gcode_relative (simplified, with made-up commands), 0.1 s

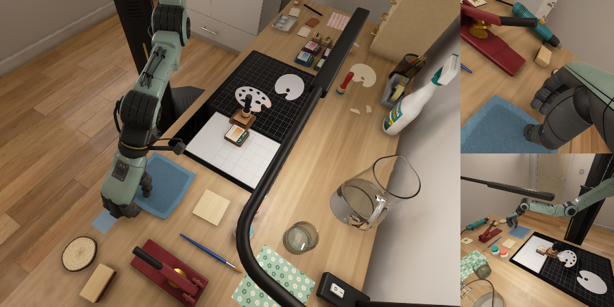R -177 -736 32, 0 0 -100, -67 -74 0, 30, tips 19 32 148, 27 81 150, 5 81 150, -16 81 145. Camera -32 -988 641, 18 49 -85, 97 -24 6

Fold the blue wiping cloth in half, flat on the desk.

G91 G1 X0.0 Y-0.6 Z-3.4 A0.0 B0.0 C0.0 S30.4
